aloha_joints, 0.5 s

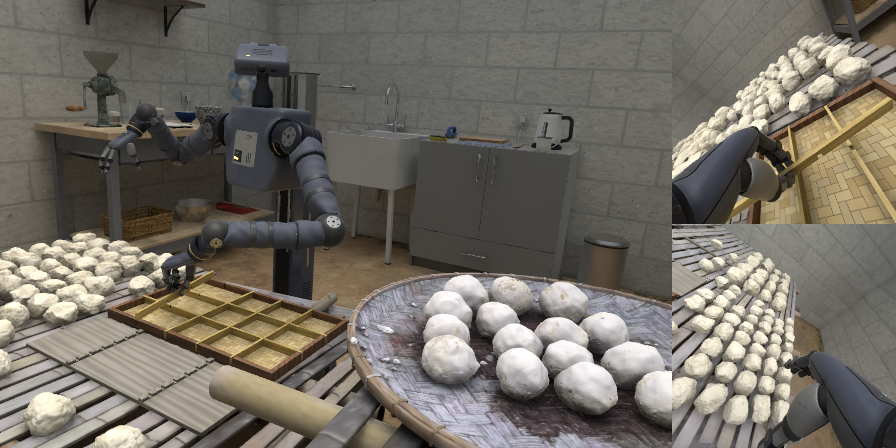R joints -8 65 33 139 68 -94 32, 382 -364 321, 0 0 -100, 100 0 0, 96, tips 15 -12 123, 21 106 124, 4 106 125, -13 107 122, -28 104 102. L joints 17 46 -29 101 76 -59 -45, 480 207 73, 6 -9 -99, -42 90 -11, 1, tips 15 -39 124, 24 -55 125, 6 -55 125, -10 -43 56, -22 -42 51. Torso joints 472. Base. Camera 1132 1427 623, -70 -67 -25, -71 71 6
[0.299, 0.804, -0.501, 1.760, 1.333, -1.034, -0.777, 0.01, 0.015, -0.039, 0.124, 0.024, -0.055, 0.125, 0.006, -0.055, 0.125, -0.010, -0.043, 0.056, -0.022, -0.042, 0.051, -0.136, 1.133, 0.576, 2.427, 1.181, -1.641, 0.562, 1.00, 0.015, -0.012, 0.123, 0.021, 0.106, 0.124, 0.004, 0.106, 0.125, -0.013, 0.107, 0.122, -0.028, 0.104, 0.102, 0.472, 0.000, 0.000, 0.000]

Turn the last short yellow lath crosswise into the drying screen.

[0.283, 0.786, -0.561, 1.789, 1.380, -1.082, -0.914, 0.00, 0.017, -0.053, 0.119, 0.023, -0.049, 0.123, 0.005, -0.047, 0.121, -0.010, -0.043, 0.056, -0.021, -0.041, 0.051, -0.137, 1.132, 0.577, 2.427, 1.181, -1.641, 0.562, 1.00, 0.015, -0.012, 0.123, 0.021, 0.106, 0.124, 0.004, 0.106, 0.125, -0.013, 0.107, 0.122, -0.028, 0.104, 0.102, 0.473, 0.000, 0.000, 0.000]
